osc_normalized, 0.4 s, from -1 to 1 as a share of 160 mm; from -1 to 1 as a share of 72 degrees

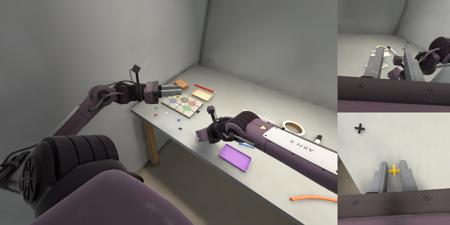R 505 252 38, 21 53 -83, 93 -36 0, 19. L 437 354 274, 75 -66 5, -64 -72 26, 32. Camera 111 63 589, 49 51 -71, 72 -69 0

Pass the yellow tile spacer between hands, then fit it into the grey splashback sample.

[-0.016, -0.004, 0.036, 0.000, 0.000, 0.000, 0.72, 0.000, 0.000, 0.000, 0.000, 0.000, 0.000, 0.42]
